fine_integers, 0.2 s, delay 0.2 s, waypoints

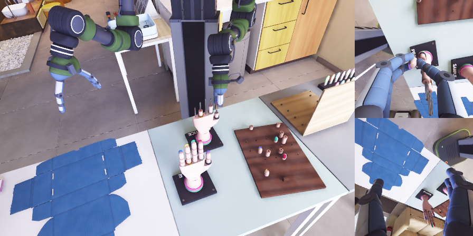R 564 -269 353, 0 0 -100, -94 35 0, 126, tips 0 -75 146, 12 74 147, -12 74 147. L 359 184 196, -12 -2 -99, 98 18 -12, 4, tips 0 12 144, 12 -8 146, -12 -9 146. Base. Camera 1031 237 792, -67 -24 -71, -24 97 -10
56446,-26932,35278,17907,-25740,3,12610,0,-7487,14558,1152,7365,14673,-1152,7365,14673,35937,18388,19582,-19633,-23463,1344,380,0,1202,14443,1152,-834,14613,-1151,-943,14649,0,0,0

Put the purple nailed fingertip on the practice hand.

56463,-26892,35211,17907,-25740,-1,12610,0,-7483,14560,1151,7360,14675,-1151,7360,14675,35921,17440,19694,-19839,-23270,1431,0,0,9,13938,1151,151,14155,-1151,39,14266,-4,-14,0
